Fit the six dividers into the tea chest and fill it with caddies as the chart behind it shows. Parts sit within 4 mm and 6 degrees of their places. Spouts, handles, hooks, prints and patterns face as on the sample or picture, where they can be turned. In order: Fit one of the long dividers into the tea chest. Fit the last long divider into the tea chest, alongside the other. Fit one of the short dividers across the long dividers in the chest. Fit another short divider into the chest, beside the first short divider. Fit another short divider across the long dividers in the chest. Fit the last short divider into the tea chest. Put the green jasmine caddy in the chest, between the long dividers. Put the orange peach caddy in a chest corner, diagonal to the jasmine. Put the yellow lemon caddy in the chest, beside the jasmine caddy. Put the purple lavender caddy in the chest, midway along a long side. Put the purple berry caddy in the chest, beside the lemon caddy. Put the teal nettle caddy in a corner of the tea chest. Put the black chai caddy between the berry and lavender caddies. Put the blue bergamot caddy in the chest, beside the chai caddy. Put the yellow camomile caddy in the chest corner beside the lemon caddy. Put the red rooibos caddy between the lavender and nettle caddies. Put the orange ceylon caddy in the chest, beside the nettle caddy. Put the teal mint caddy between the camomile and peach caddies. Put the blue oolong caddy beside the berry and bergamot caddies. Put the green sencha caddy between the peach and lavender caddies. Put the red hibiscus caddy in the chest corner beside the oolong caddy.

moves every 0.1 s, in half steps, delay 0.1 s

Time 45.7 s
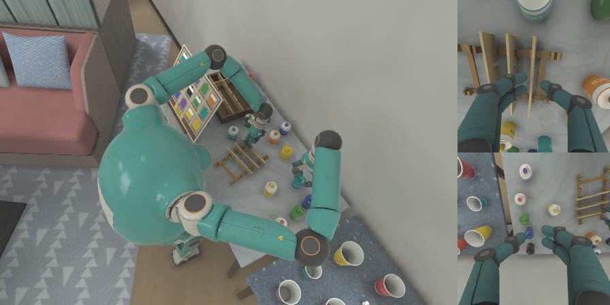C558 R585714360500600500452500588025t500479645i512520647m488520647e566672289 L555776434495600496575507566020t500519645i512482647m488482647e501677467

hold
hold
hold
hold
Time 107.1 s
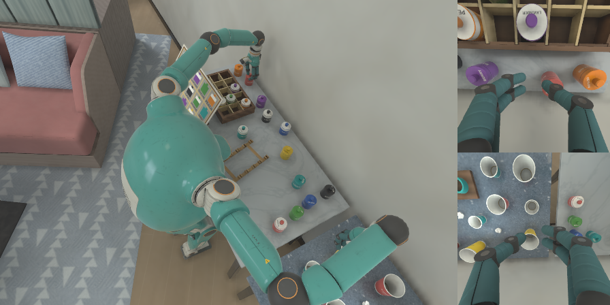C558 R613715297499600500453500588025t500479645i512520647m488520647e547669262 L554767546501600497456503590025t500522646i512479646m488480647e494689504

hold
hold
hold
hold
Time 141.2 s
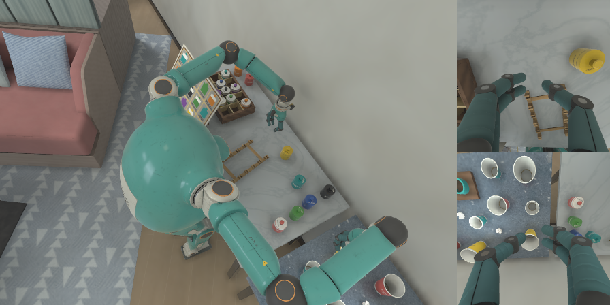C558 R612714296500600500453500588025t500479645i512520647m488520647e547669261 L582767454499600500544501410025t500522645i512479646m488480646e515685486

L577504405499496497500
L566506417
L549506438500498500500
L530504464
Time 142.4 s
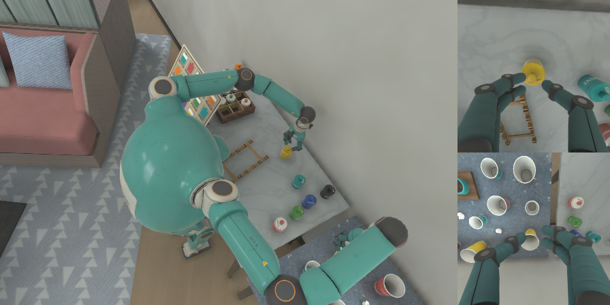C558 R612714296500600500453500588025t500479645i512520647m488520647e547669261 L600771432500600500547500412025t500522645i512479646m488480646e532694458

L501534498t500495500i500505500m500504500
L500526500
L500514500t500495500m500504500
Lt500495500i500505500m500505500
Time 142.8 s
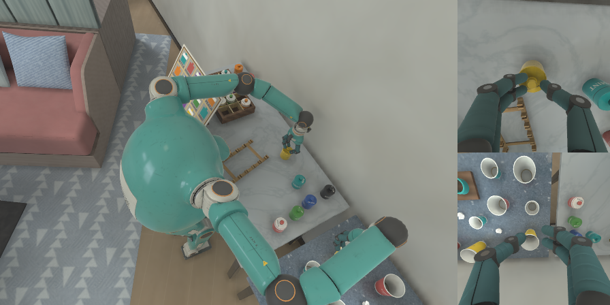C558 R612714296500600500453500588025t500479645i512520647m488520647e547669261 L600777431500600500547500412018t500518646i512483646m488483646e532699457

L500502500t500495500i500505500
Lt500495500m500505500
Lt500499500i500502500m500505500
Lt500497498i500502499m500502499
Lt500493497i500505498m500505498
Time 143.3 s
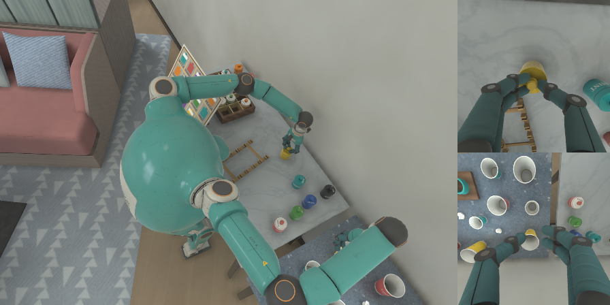C558 R612714296500600500453500588025t500479645i512520647m488520647e547669261 L600778431500600500547500412010t500514646i512487647m488487647e532699456

L499492502t500492497
L495474504t500492497i500506498m500505498
L480458517500502500500
L453454538500504500500
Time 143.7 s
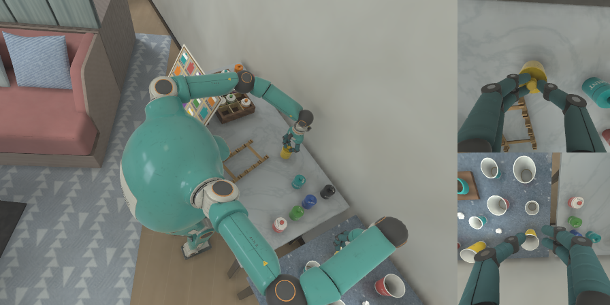C558 R612715296500600500453500588025t500479645i512520647m488520647e547669261 L599774432500600500547500412008t500513645i512487646m488487647e532697458

L427462557500506500500t500492497i500506498m500506498
L410468568499510502500t500491496i500507497m500507497e440444602
L402474575501512503500t500490496i500508497m500508497
L400474574501514503500
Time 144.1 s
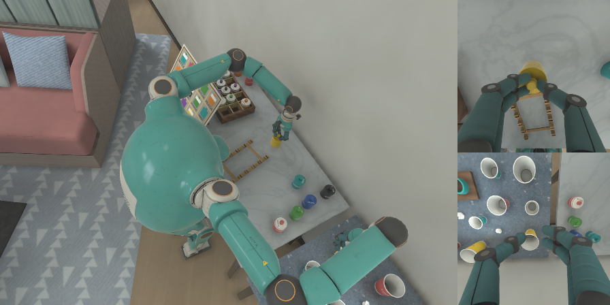C558 R612714296500600500453500588025t500479645i512520647m488520647e547669261 L586767442501600500542500409008t500512645i512487646m488487647e523686476

L400476574501514503500
L402476575499514502500
L402476575499516502500
L402476575501516503500
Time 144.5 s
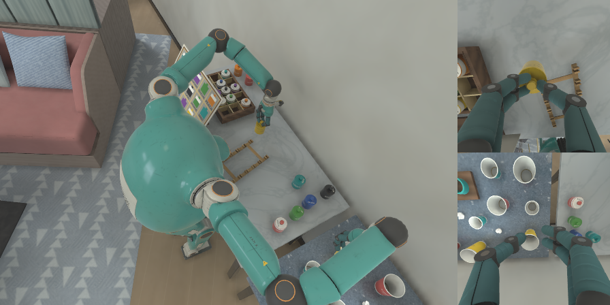C558 R612714296500600500453499588025t500479645i512520647m488520647e547669261 L563761461501600501532501405008t500512645i512488646m488487646e504678495

L403476573501514503500e395474549
L401476572501514503500
L403476573501514503500
L404478574501514503500
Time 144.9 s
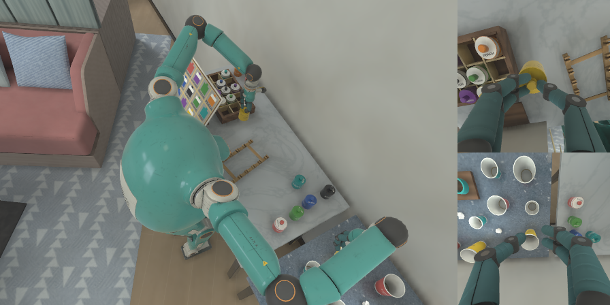C558 R612714296500600500453500588025t500479645i512520647m488520647e547669261 L541756477501600502521502402008t500512645i512488646m488487646e481673506

L413480567502514501500
L428484555500512500500
L450498539499510502500
L475518521501506503500
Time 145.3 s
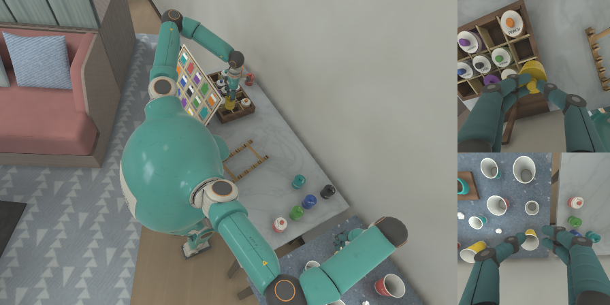C558 R611714296500600500453500588025t500479645i512520647m488520647e547669261 L524752490501600502511502401008t500512645i512488646m488487646e457672510

L492530507
L500526500
L500516500
hold
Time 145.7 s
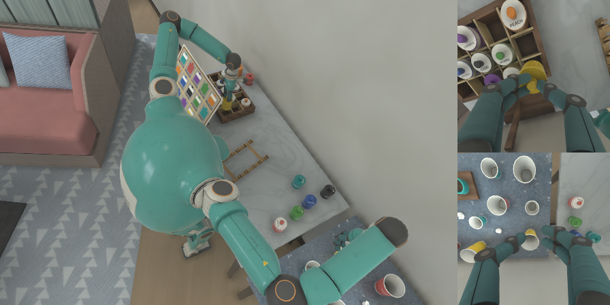C558 R612715296500600500453500588025t500479645i512520647m488520647e547669261 L522757492500600503509503400008t500512645i512488646m488487646e454674511

hold
hold
L501510498e504498500
L500520500501502498500e504500500
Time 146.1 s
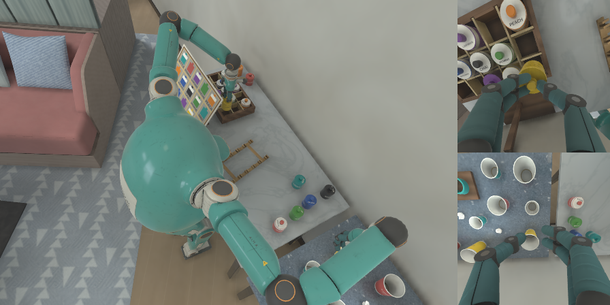C558 R612714296500600500453500588025t500479645i512520647m488520647e547669261 L522758492500600503510503400008t500512645i512488646m488487646e455674511

L498528499e506504501
L498532499
L498542499
L502544501
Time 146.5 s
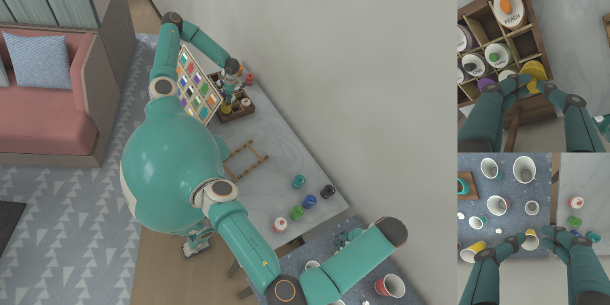C558 R612714296500600500453500588025t500479645i512520647m488520647e547669261 L522764492500600503509503400008t500512645i512488646m488487646e456675511

L502542501
L500538500t500493497i500506498m500506497
L498528499t500498499i500502499m500502499
L501518498t500501500i500499500m500499500
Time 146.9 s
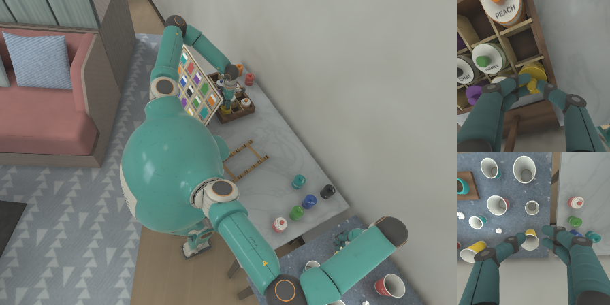C558 R612714296500600500453500588025t500479645i512520647m488520647e547669261 L522773492500600503509503400008t500512645i512488646m488487646e459679512

L500508500t500502500i500498500m500498500
Lt500503500i500496500m500497500
Lt500504500i500495500m500496500
Lt500508500i500493500m500493500
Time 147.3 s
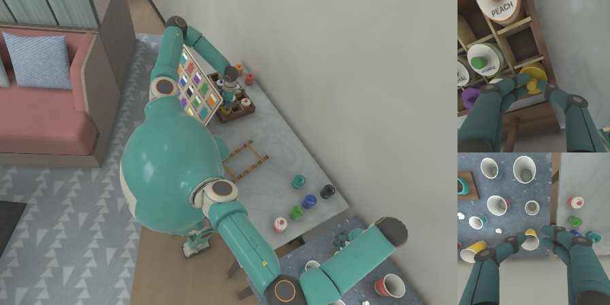C558 R612714296500600500453500588025t500479645i512520647m488520647e547669261 L522775492501600503509503400011t500514645i512486646m488485646e460680512

L500502500t500510501i500495500m500496500
Lt500510501i500497500
L500496500t500508501m500499500
L500480500t500506501
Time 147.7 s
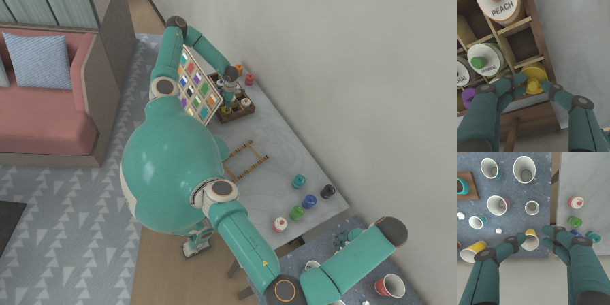C558 R612714296500600500453500588025t500479645i512520647m488520647e547669261 L522775492501600503509503400023t500520645i512480646m488480646e460680512

L500462500t500501501
L500456500t500497500
L500464500t500496500
L502480501
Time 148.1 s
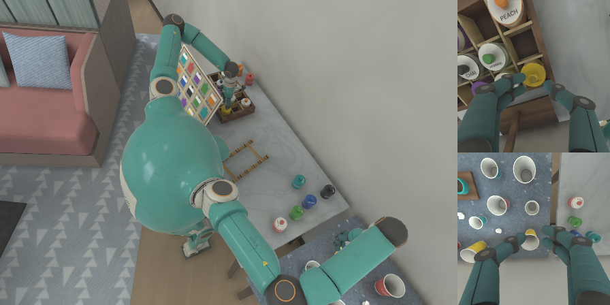C558 R612714296500600500453500588025t500479645i512520647m488520647e547669261 L522768492501600503509503400027t500524646i512479646m488480646e457678512

L500494500
hold
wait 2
B500503500
B500507500
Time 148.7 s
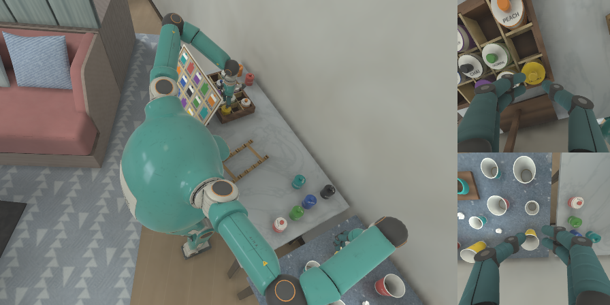C558 R612714296500600500453500588025t500479645i512520647m488520647e547669261 L522766492500600503509503400025t500522645i512479646m488480646e457677512

B500511500
B500515500
B500519500
B500522499
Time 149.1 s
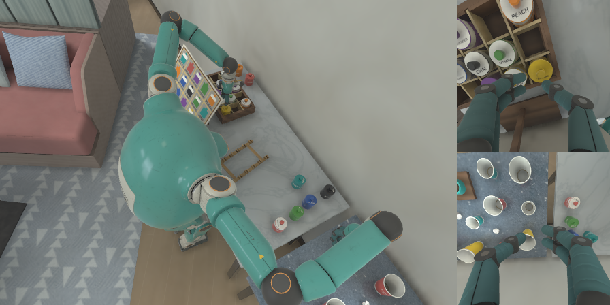C558 R610715300500600500453500588025t500479645i512520647m488520647e545669265 L520766495500600503509503400025t500522645i512479646m488480646e455677515

B500526499
B500529500
B500532500
B500534499
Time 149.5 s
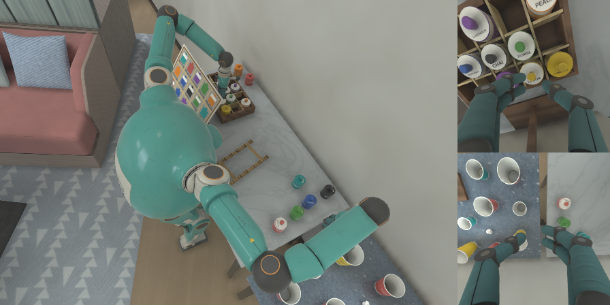C558 R604715311500600500453500588025t500479645i512520647m488520647e540669275 L514766506500600503509503400025t500522645i512479646m488480646e450677525

B501536499
B501537500
B500538500
B500539499
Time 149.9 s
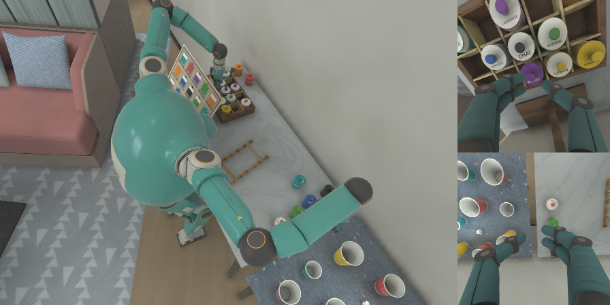C558 R597714325500600500453500588025t500479645i512520647m488520647e533669288 L507766520500600503509503400025t500522645i512479646m488480646e443677539

B500539499
B500538500
B500537500
B501536499
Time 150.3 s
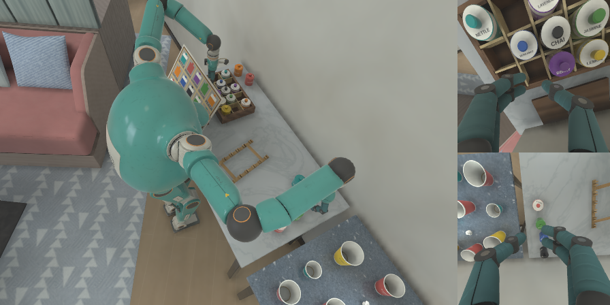C558 R589714337500600500453500588025t500479645i512520647m488520647e525669303 L501766533501600503508503400025t500522645i512479646m488480646e436677553

B501535499
B500532500
B500530500
B500527499
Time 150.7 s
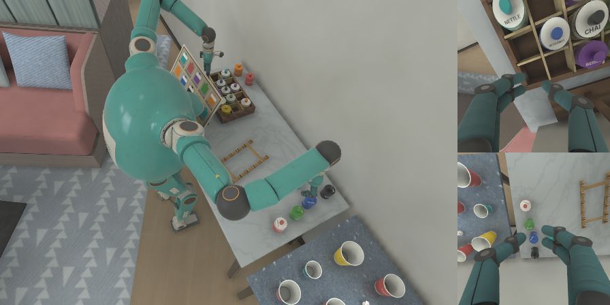C558 R582714352500600500453500588025t500479645i512520647m488520647e518669316 L493766548501600503508503400025t500522645i512479646m488480646e429677567

B500523499
B500520500
B500516500
B500512500
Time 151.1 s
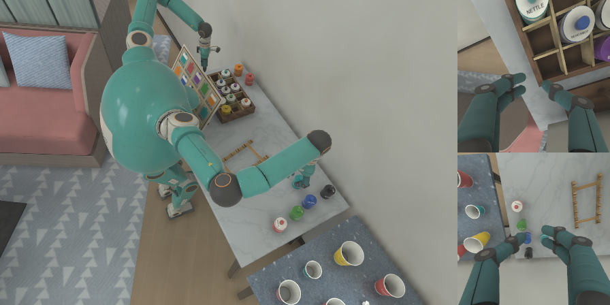C558 R577714360500600500453500588025t500479645i512520647m488520647e513669325 L489766557501600503508503400025t500522645i512479646m488480646e424677576

B500508500
hold
hold
hold
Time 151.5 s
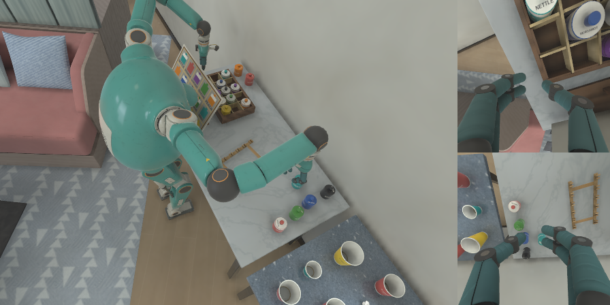C558 R576714363500600500453500589025t500479645i512520647m488520647e511669328 L488766559501600503508503400025t500522645i512479646m488480646e423677579

L518500500500494500500
L535502502500488500500
L546504502500476500500
L551502502500464500500
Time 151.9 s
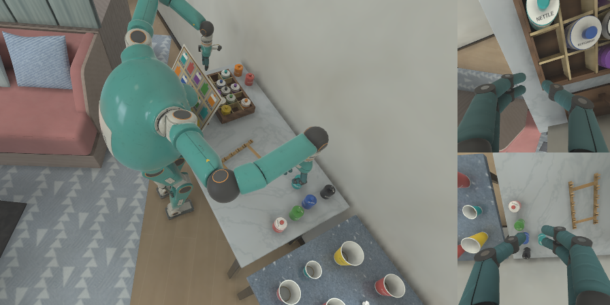C558 R576714363500600500453500589025t500479645i512520647m488520647e511669328 L493766559500600503514503401025t500522645i512479646m488480646e426677579

L551500502500450500500
L551502502500438500500
L551504502500426500500e550502490
L553502503501418498500
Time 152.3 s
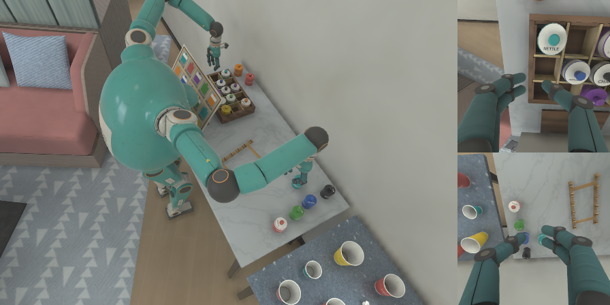C558 R576714363500600500453500589025t500479645i512520647m488520647e511669328 L503767559499600502552502415025t500522645i512479646m488480646e437679578

L553500503501414498500
L551500502500414500500
L551502502500412500500
L551502502501414498500e545502483
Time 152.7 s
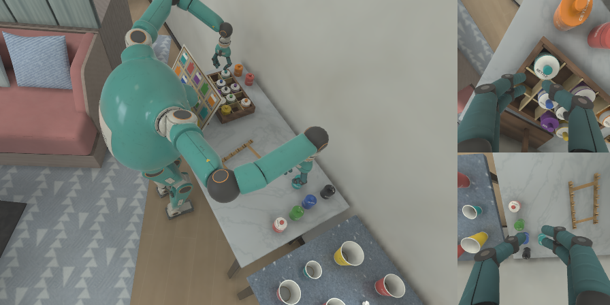C558 R576714363500600500453500588025t500479645i512520647m488520647e511669328 L513767560498600501589502455025t500522645i512479646m488480646e447680575

L551502502501414498500e544500480
L551502502501412498500
L551502502501412498500
L551504502501414498500
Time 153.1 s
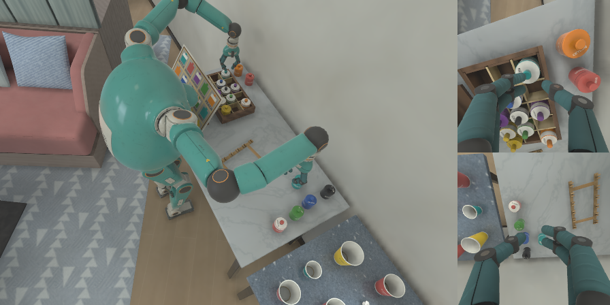C558 R576714363500600500453500589025t500479645i512520647m488520647e511669328 L526767560498600500597502526025t500522645i512479646m488480646e457681571

L551502502501414498500
L551502502503414499500
L551502502503414499500
L551502502503414499500
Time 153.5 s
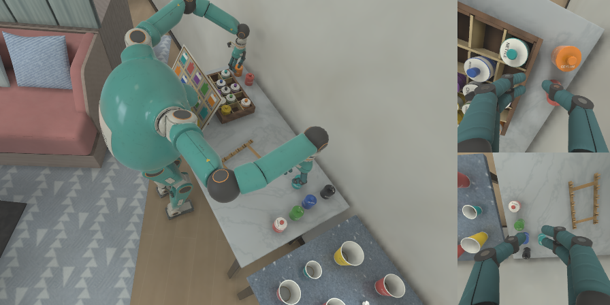C558 R576714363500600500453500589025t500479645i512520647m488520647e511669328 L535768560499600499569502573025t500522645i512479646m488480646e466684566

L551500502501420498500
L553500503502430496500
L551502502503444499500
L551504502503458499500
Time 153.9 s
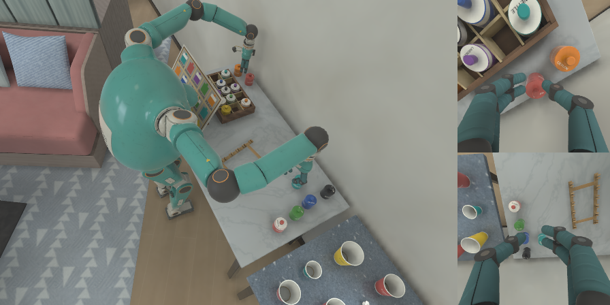C558 R576714363500600500453500589025t500479645i512520647m488520647e511669328 L548768560500600500512500599025t500522645i512479646m488480646e475687560

L549502501501470498500
L540500501501482498500
L524500501500492500500
hold
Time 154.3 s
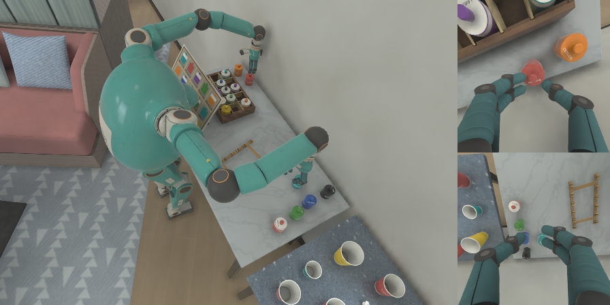C558 R576714363500600500453500589025t500479645i512520647m488520647e511669328 L557769560500600500492500600025t500522645i512479646m488480646e484692550

hold
hold
L500512500
L502526501
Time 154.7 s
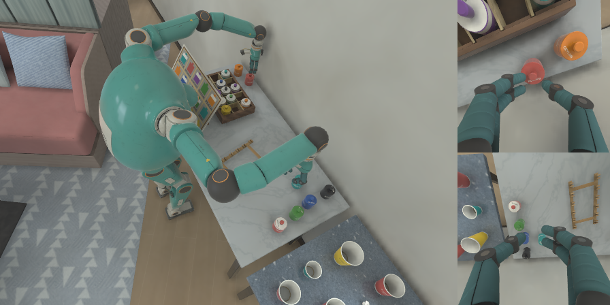C558 R576714363500600500453500588025t500479645i512520647m488520647e511669328 L557769561500600500492500600025t500522645i512479646m488480646e485693549

L500536500
L499536502t500496500i500503500m500503500
L499528502t500495500i500504500m500504500
L500520500t500495500i500504500
